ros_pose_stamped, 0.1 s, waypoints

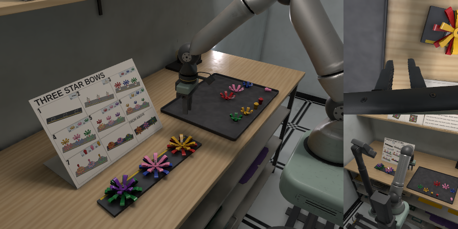R 541 82 898, 0 0 -100, -20 98 0, 24. Camera 50 863 1455, 49 -68 -53, -81 -59 0
pose: {position: {x: 0.5410, y: 0.0817, z: 0.8976}, orientation: {x: 0.099, y: -0.995, z: -0.001, w: 0.001}}
gripper: {position: 0.0244}

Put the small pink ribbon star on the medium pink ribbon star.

pose: {position: {x: 0.5431, y: 0.0040, z: 0.8979}, orientation: {x: 0.124, y: -0.992, z: 0.002, w: -0.002}}
